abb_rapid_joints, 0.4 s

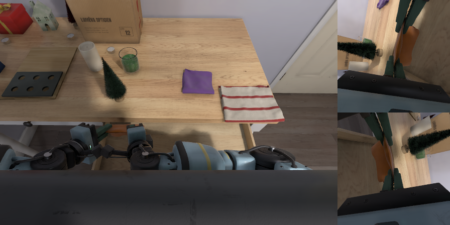R joints 61 5 -89 104 -15 -79 -4, 415 126 819, 77 34 -54, 58 0 82, 4. L joints 67 67 -95 131 -22 -45 12, 419 211 817, 77 -35 -53, -57 0 -82, 4. Torso joints 439. Base. Head 0 58. Camera 165 0 1335, 52 0 -85, 0 -100 0
T_ROB_R: MoveAbsJ [61.2,5.2,-88.7,104.2,-15.4,-78.6,-3.7], vmax, fine, tool0;
T_ROB_R: g_MoveTo 4.0;
T_ROB_L: MoveAbsJ [66.8,66.9,-94.7,130.7,-22.4,-45.1,12.4], vmax, fine, tool0;
T_ROB_L: g_MoveTo 3.9;
Set_torso [438.8];
Set_base [0.0,0.0,0.0];
Set_head [0.0,58.3];

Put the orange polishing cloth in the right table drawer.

T_ROB_R: MoveAbsJ [60.2,4.4,-89.1,97.8,-16.8,-72.7,-2.0], vmax, fine, tool0;
T_ROB_R: g_MoveTo 0.0;
T_ROB_L: MoveAbsJ [64.2,64.7,-93.6,124.1,-26.3,-41.3,15.7], vmax, fine, tool0;
T_ROB_L: g_MoveTo 0.0;
